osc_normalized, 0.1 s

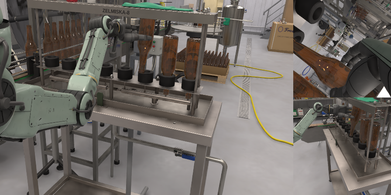R 662 662 311, 99 0 -12, -1 99 -12, 59, tips 20 16 149, 27 95 150, 5 95 150, -16 94 145. Camera 158 -426 498, 41 84 -36, 91 -42 6

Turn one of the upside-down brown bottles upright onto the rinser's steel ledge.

[-0.016, -0.020, -0.030, -0.037, 0.028, 0.003, 0.23, 0.000, 0.000, 0.000, 0.000, 0.000, 0.000, 0.000, 0.000, 0.000, 0.000, 0.000, 0.000]
